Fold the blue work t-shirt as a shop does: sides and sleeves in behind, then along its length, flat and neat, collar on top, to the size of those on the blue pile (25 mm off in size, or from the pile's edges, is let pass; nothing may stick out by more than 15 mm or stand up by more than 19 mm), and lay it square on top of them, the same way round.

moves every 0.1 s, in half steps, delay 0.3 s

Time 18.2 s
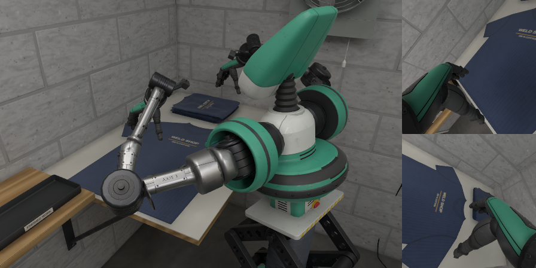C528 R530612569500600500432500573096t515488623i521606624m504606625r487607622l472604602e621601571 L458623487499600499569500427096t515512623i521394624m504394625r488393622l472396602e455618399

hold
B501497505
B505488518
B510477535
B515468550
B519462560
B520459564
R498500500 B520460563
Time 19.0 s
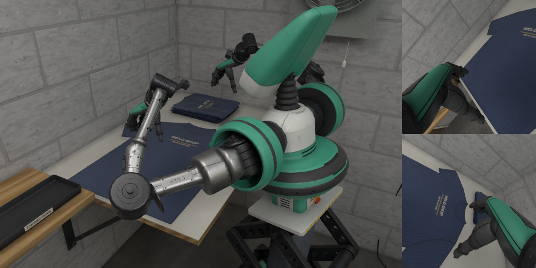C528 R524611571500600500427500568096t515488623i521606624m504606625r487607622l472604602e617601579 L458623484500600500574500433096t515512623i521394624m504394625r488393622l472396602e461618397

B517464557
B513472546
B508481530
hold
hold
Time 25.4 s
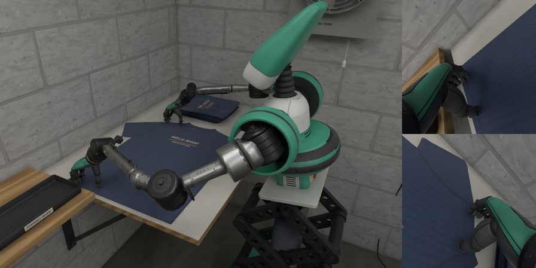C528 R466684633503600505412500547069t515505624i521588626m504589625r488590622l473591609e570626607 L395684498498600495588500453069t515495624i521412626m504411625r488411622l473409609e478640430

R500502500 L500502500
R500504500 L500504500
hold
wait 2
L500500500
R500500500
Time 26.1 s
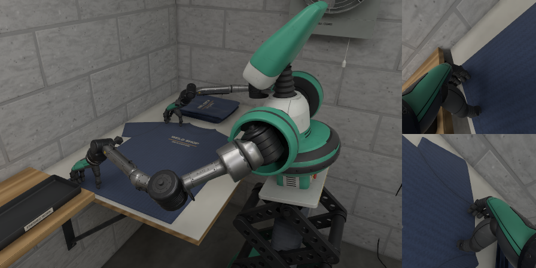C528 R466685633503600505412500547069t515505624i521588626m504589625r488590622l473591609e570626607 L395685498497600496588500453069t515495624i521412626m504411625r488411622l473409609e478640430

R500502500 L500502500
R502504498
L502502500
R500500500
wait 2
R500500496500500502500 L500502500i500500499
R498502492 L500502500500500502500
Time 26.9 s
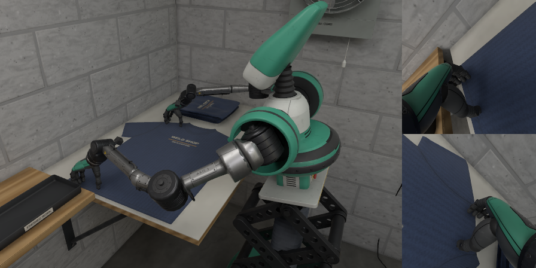C528 R466685632503600505412500547069t515505624i521588626m504589625r488590622l473591609e570626607 L395685498497600496588500453069t515495624i521412626m504411625r488411622l473409609e478640430

R498502494502500502500
R498502496
hold
L500502500
hold
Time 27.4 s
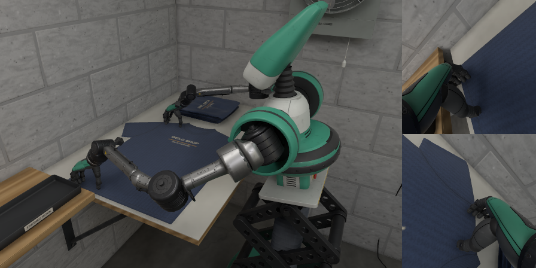C528 R465685632501600506412499547069t515505624i521588626m504589625r488590622l473591609e570627607 L395686498496600496588501453069t515495624i521412625m504411625r488411622l473409609e479640430

R500502500
R500504500 L500504500
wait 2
R502504498t501506500i500496500m500494500r500495500l500493501 L502504498t500494500i500508500m500506500r500506500l500507501
R504504498t501512500i500490500m500489500r500489500l500488501 L504504498t500488500i500513500m500511500r500511500l500512501
R506504498t501513500i500489500m500488500r500488500l500488500 L506504496t500487500i500513500m500512500r500512500l500512500
R506504498t501512500i500489500m500488500r500488500l500490499 Lt500488500i500511500m500512500r500512500l499510499
R504504498t500510500i500495500m500495500r500495500l500497500 L504504498t500490500i500505500m500505500r500505500l499503500
R504504498t500503500i500494500m500495500r500495500l500497500 L504506498t500497500i500504500m500505500r500504500l500503500
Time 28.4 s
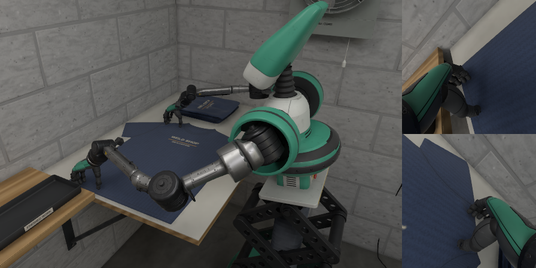C528 R466685631501600506412499547061t514508624i521585626m504584625r488585622l473584610e571627607 L396686498497600496588501453060t515492624i521418625m504416625r488416622l473416610e479641429

R504504498t500503500 L504506498t501497500m500502500
R506504500t501500500i500498500m500499500r500496500l500497500 L504504498t501495499i500502500r500504500l500504500
R506504498t501515497i500491498m500496499r500494500l500495500 L504504496t502480495i500510498m500505498r500505500l500505500
R506504498t503527493i500485496m500492498l500495500 L506504496t503468490i500517496m500509497r500505500l500505500
R506504498i500485497m500492498r500496500l500495500 Lt502476493i500514497m500508498r500505500l500504500
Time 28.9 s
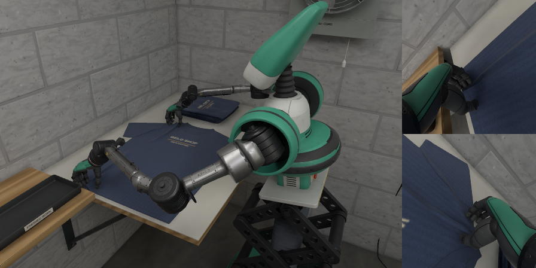C528 R467685630501600506412498547038t515520624i521574626m504572625r488573622l473574609e572627607 L397686498497600496588501453038t515481624i521428625m504428625r488427622l473426609e479641428

R506502500t501511497i500493499r500496500l500495500 L504502498t501493499i500506499m500505500r500505500l500505500
R504500498t499499501m500497500r500494500l500494500 L506500498t499504503i500502501r500506500l500506500
R504500498t499495503i500500501m500498501r500494500l500495500 L506500498t499506503i500501501m500502501r500505500
Rt499493503i500501501 Lt499506503r500505500l500505500
R502502500t499494502r500497500l500497500 Lt499505502r500504500
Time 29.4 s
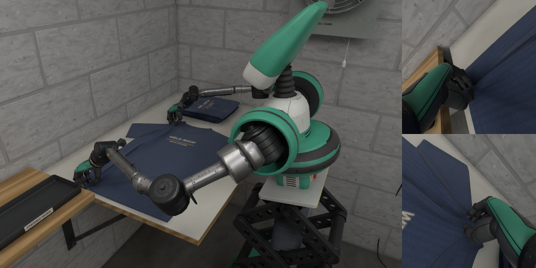C528 R468686630501600506412498547006t517542619i521561623m504564624r488566622l473568609e574627608 L398686497496600496588501453005t517457619i521439623m504436623r488435622l472432609e480641426

Rm500499500r500497500l500497500 Lt499504502i500500501l500503500
Rt499496501 Lt499504501m500501501r500502500
Ll500502500
Rt500496502i500501501m500500501 Lr500502500
Rt500497501 Lm500501500l500502500
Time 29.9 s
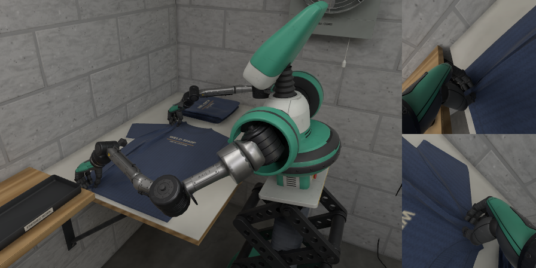C528 R469686629501600506412498547012t516535623i521562624m504562625r488559622l473561609e574627608 L399686496496600496588501453012t516465623i521439624m504438624r488442622l472439609e480641425

Rt500497501
Rt500498500i500499500m500499500r500498500l500499500 L500504500t500501501
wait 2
Rt500499501l500499500 Lm500501500r500501500
Rt501509498i500495499m500497499 Lt501490497i500505499m500504499l500501500
Rt502523492i499488496m500493497 Lt502476491i499513496m500507497
Rt504535483i499481492m500489495l500499500 Lt504464482i499520492m500511495r500501500
Rt504531483i499482492m500490496r500499500 Lt504468482i499518492m500510496r500502500l500501500
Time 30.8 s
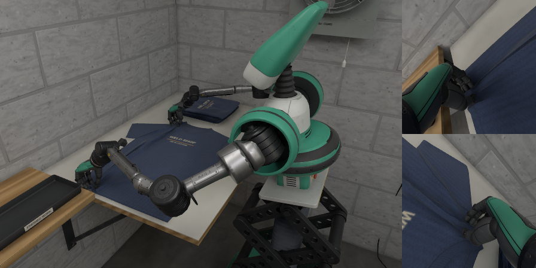C528 R469685629501600506412498547014t515532624i521561625m504561625r488556622l472559609e574627608 L399686497496600496588501453013t515468624i521440625m504440625r488444622l472442609e480641425

R502502500l500499500 Li499519491l500501500
Rt504530483i498481492m501489496r500498500l500498500 L502502500t504469482m501509496r500502500l500502500
Rr500497499 Lt504468482i497520491m501510496r500502500l500502500
Rt505531483i500480491m501488495l500498500
Rt506531483 Lm501511496r500502500l500502500
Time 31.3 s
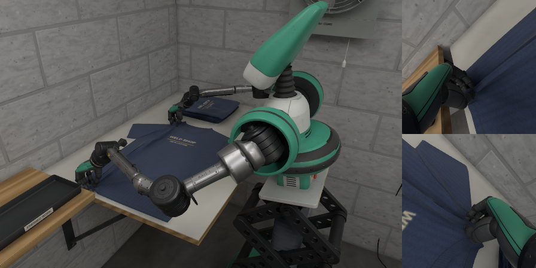C528 R469686629501600506412498547002t516541621i522558624m503559624r488556622l472557609e574627608 L399686496496600496588501453001t516459622i523443624m504444624r488446622l472444609e480641425

Ri503479491r500498500l500499500 Lt504467482i497521491
R502502500i498478491m501488495l500498500
Rt504532482 L500502498t504467481i498522490m500511495r500502500l501501500
Rm502487495r500498500 Lt505466481i500523490
Rt503533481r500497499l500499500 L500504498
